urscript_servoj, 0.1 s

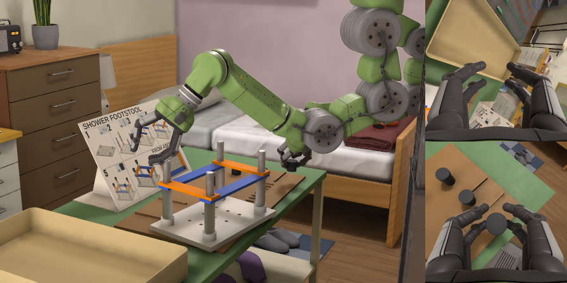R joints -11 -65 52 98 118 86 -41, 313 -298 89, 34 -51 -79, -83 -55 0, 23, tips 18 -20 146, 18 19 147, -18 22 148, -18 -22 147. L joints 25 -15 67 76 33 -107 -151, 564 428 318, 58 28 -77, 73 25 64, 35, tips 18 26 147, 18 -26 147, -18 -26 146, -18 25 146. Torso joints 824. Base. Camera 74 1671 741, 24 -93 -29, -97 -26 1
servoj([-0.1903, -1.1287, 0.9134, 1.7072, 2.0634, 1.5049, -0.7079]) # right
rq_move(209) # right
set_thumb([0.018, -0.020, 0.146]) # right
set_index([0.018, 0.019, 0.147]) # right
set_middle([-0.018, 0.022, 0.148]) # right
set_ring([-0.018, -0.022, 0.147]) # right
servoj([0.4411, -0.2625, 1.1652, 1.3303, 0.5841, -1.8590, -2.6402]) # left
rq_move(184) # left
set_thumb([0.018, 0.026, 0.147]) # left
set_index([0.018, -0.026, 0.147]) # left
set_middle([-0.018, -0.026, 0.146]) # left
set_ring([-0.018, 0.025, 0.146]) # left
set_torso([0.824])
set_base([0.000, 0.000, 0.0000])

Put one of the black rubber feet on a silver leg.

servoj([-0.3130, -1.1846, 0.9762, 1.7962, 2.0550, 1.6318, -0.8186]) # right
rq_move(207) # right
set_index([0.018, 0.020, 0.147]) # right
set_middle([-0.018, 0.019, 0.147]) # right
set_ring([-0.018, -0.019, 0.146]) # right
servoj([0.4408, -0.2625, 1.1645, 1.3302, 0.5832, -1.8579, -2.6407]) # left
set_index([0.018, -0.026, 0.146]) # left
set_middle([-0.018, -0.026, 0.147]) # left
set_ring([-0.018, 0.025, 0.147]) # left
set_base([0.000, 0.000, -0.0002])
